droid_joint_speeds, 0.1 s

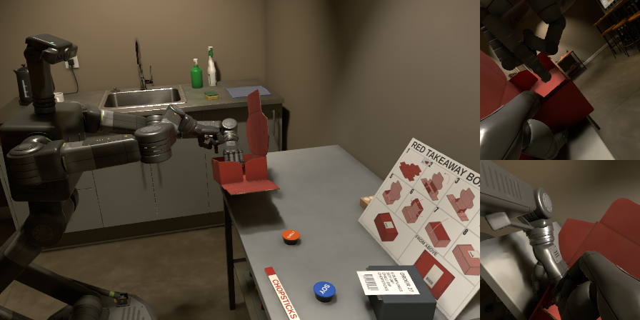R joints 98 -3 -93 82 40 -77 71, 559 145 958, 31 -8 -95, 91 32 27, 0, tips 21 45 80, 17 47 124, 6 44 74, -10 40 66, -23 38 60. L joints 73 20 -49 32 117 -88 -93, 607 129 863, -1 -48 -88, 7 88 -48, 2, tips 18 -44 121, 21 -62 126, 4 -61 125, -12 -61 121, -28 -59 109. Torso joints 238. Base. Camera 475 -1257 1530, 11 91 -40, 99 -14 -3

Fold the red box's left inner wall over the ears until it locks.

[-0.20, 0.04, 0.08, 0.02, -0.20, -0.03, -0.05, 1.00, 0.000, 0.000, 0.000, 0.000, 0.000, 0.000, 0.000, 0.000, 0.000, 0.000, 0.000, 0.000, 0.000, 0.000, 0.000, 0.00, -0.01, 0.00, -0.01, 0.00, 0.00, -0.01, 1.00, 0.000, 0.000, 0.000, 0.000, 0.000, 0.000, 0.000, 0.000, 0.000, 0.000, 0.000, 0.000, 0.000, 0.000, 0.000, 0.001, 0.000, 0.000, 0.00]
